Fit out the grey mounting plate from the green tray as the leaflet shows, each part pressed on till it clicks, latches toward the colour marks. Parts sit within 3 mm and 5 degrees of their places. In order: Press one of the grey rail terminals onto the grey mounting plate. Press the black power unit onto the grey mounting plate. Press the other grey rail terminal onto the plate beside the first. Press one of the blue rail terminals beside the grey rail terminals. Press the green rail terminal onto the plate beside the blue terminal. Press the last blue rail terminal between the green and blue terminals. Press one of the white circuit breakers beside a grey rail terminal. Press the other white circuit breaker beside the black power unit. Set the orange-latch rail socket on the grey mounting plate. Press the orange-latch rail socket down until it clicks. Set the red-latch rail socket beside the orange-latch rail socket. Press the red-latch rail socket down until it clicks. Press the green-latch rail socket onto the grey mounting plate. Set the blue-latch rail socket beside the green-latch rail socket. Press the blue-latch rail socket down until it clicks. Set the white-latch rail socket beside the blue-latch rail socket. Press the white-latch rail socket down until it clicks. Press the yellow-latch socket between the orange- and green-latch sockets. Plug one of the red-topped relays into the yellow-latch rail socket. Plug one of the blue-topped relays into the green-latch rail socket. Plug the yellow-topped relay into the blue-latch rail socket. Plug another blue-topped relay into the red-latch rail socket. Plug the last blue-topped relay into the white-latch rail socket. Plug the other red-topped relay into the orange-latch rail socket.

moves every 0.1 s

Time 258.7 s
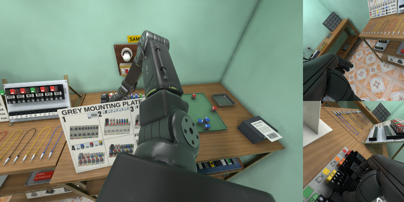C542 R448636378497600499401497487018t512518604i512560605m506538552r491536547l482535543e505534353 L376559195500600500597500474081t513510603i518411604m503410605r489410602l476412586e439521124 E425543

R501486499t500495500i500504500m500499505r500498503
R501489499501501498500t500497500m500500506r500499502l500498504
R501494499501501498500m500500505r500499505l500499503
R501497499501501498500t500501500m500500505l501498503
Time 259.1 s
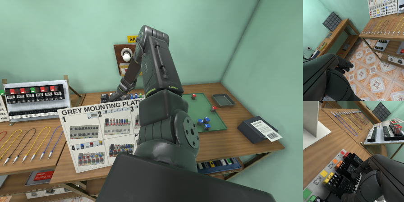C542 R448632378499600499401499487024t512514604i512564605m506537558r491535550l481533546e504530352 L376559195500600500597500474081t513510603i518411604m503410605r489410602l476412586e439521124 E425543

Rr500500502l501499503
Rm500500503r500500502
hold
Rr500500502l500500501
hold
Rt500505500i500494500r500499501
